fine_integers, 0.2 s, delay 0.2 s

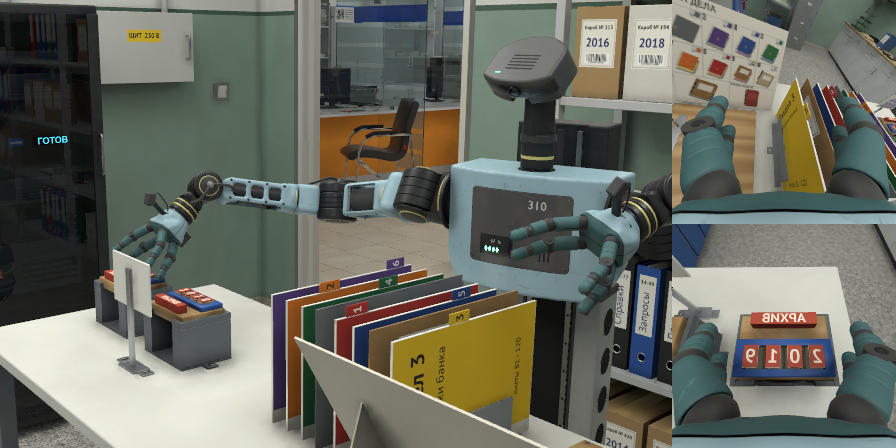R 395 -726 134, 74 -19 -64, -25 -97 0, 112, tips 19 -75 126, 19 74 126, -19 75 126, -19 -75 126. L 495 211 297, 80 -46 -38, -34 -88 33, 112, tips 19 66 131, 19 -66 131, -19 -66 131, -19 66 131. Base. Camera 1568 619 596, -80 -57 -21, -58 81 1
39478,-72635,13383,27306,-3456,12772,11170,1858,-7488,12571,1857,7444,12611,-1857,7509,12565,-1857,-7492,12623,49479,21057,29703,22664,-1724,13804,11170,1857,6612,13103,1857,-6615,13100,-1857,-6615,13100,-1857,6615,13100,0,0,0

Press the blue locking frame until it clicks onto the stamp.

39503,-72676,12462,27303,-3463,12783,11170,1858,-7559,12629,1857,7484,12591,-1857,7562,12567,-1857,-7532,12603,49478,21051,29682,22666,-1727,13806,11170,1857,6612,13103,1857,-6616,13100,-1857,-6616,13100,-1857,6616,13100,3,0,0
